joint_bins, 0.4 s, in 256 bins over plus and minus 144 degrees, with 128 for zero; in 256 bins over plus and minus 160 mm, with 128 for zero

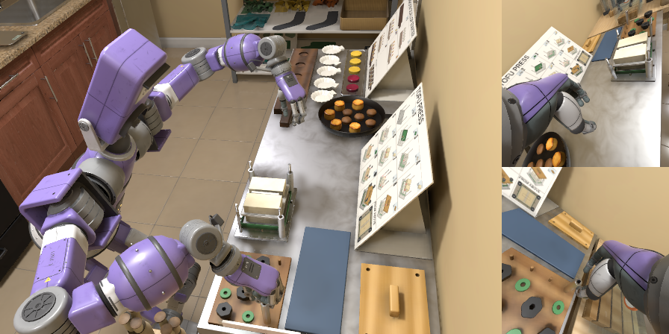R joints 142 68 -100 118 -109 70 -127, 533 -260 110, 0 0 -100, 100 0 0, 20, tips 15 22 124, 15 71 126, 7 43 74, -10 40 66. L joints 129 81 -78 96 111 -75 -29, 494 363 151, 1 -1 -100, -70 71 -1, 42, tips 15 -18 125, 23 -76 125, 6 -75 126, -10 -40 66. Torso joints 337. Base. Camera 705 -759 936, -24 72 -65, 97 23 -10

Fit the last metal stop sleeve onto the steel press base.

125 128 127 129 125 126 129 39 128 132 128 128 124 128 128 128 128 128 128 128 128 128 128 128 128 128 128 113 128 128 128 128 128 128 128 128 128 128 128 128 128 128 128 128
